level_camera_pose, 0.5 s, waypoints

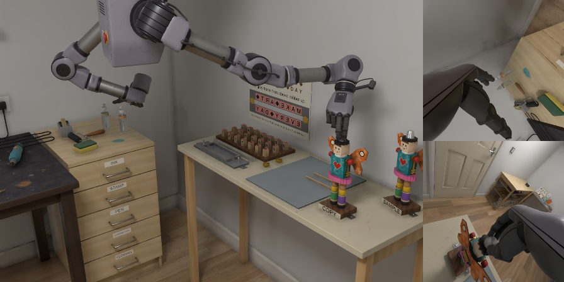R 409 567 1456, 0 100 0, -41 0 -91, 16, tips 11 30 124, 22 60 125, 5 62 125, -12 43 56, -28 40 51. L -415 631 2106, -84 42 33, -46 -24 -86, 96, tips 15 12 123, 26 -105 124, 5 -106 125, -16 -106 122, -40 -102 103. Base. Camera 1643, -1 37 93, 100 3 0
R602642614500600500459500409016t500500500i500500500m500500500r500500500l500500500 L396658776416542533454476414096t500500500i500500500m500500500r500500500l500500500 B500500500

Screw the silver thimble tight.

R602642614500600500460500408026t502494500i501507500m500506500r500498502l500498502
